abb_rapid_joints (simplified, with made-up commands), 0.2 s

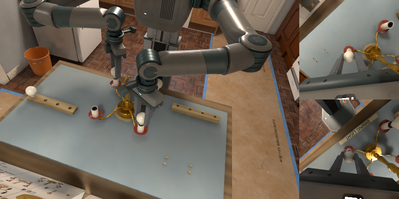R joints 79 31 -82 130 -96 98 143, 439 -98 137, 0 0 -100, 71 71 0, 42. L joints 89 25 -93 90 -91 87 -144, 649 104 137, 0 0 -100, -48 -88 0, 42. Torso joints 789. Base. Camera 1111 212 757, -67 -13 -73, -30 95 10
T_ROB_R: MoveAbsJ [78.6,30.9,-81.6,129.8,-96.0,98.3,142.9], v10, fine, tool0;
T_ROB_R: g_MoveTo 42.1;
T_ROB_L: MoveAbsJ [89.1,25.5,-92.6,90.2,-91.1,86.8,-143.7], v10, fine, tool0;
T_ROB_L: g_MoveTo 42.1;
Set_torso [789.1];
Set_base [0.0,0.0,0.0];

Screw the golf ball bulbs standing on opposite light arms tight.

T_ROB_R: MoveAbsJ [78.2,30.7,-81.2,129.9,-96.6,98.8,154.1], v10, fine, tool0;
T_ROB_R: g_MoveTo 34.1;
T_ROB_L: MoveAbsJ [89.1,25.4,-92.6,90.1,-91.0,86.9,-154.9], v10, fine, tool0;
T_ROB_L: g_MoveTo 34.2;
Set_base [0.0,-0.1,0.0];
